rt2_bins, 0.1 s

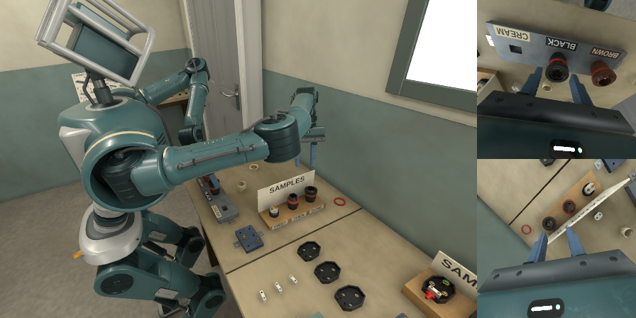R 545 -187 172, -12 -23 -97, -88 48 -1, 38. L 280 -2 82, 26 -1 -97, 4 100 0, 54. Base. Camera 103 -684 598, 33 79 -53, 90 -43 -8

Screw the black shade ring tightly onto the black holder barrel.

0 128 128 128 128 128 128 168 128 128 127 128 135 128 130 128 128 128
